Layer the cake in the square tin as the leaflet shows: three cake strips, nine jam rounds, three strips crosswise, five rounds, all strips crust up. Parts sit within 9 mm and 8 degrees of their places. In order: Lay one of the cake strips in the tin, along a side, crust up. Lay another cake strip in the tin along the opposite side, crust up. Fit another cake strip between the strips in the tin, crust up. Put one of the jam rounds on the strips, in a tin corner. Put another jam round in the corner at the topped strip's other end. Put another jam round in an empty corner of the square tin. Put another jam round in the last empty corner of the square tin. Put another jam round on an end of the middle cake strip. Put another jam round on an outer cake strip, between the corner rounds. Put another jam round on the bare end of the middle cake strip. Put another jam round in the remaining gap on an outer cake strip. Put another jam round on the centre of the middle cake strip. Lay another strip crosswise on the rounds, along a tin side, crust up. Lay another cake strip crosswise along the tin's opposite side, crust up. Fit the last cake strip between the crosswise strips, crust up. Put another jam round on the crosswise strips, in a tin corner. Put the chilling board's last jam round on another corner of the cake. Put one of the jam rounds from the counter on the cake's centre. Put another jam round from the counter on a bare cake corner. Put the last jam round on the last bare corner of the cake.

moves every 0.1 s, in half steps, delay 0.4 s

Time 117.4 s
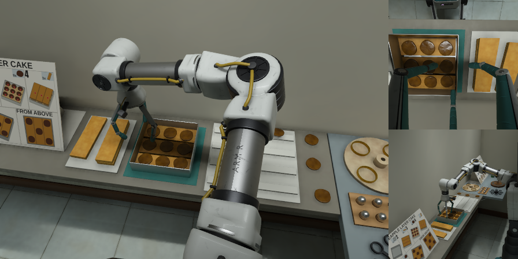C550 R450684399501600499420501559091t500448699i545526700m455526700e523592349

R426498505500460500500e435512509
R431498504500474500500e436510507
R437498503e441508504
R458498501
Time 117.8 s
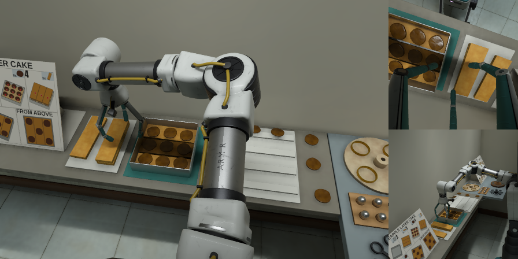C550 R437684400501600500406501534091t500448699i545526700m455526700e513594352

R479498501
hold
hold
hold
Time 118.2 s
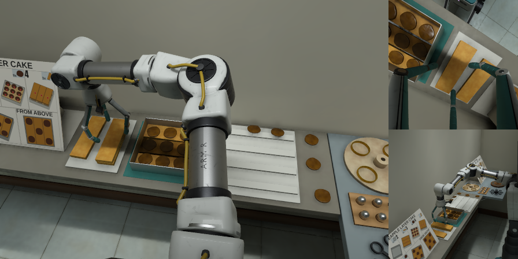C550 R425684401501600499401501516091t500448699i545526700m455526700e501596353

hold
hold
hold
R499500498
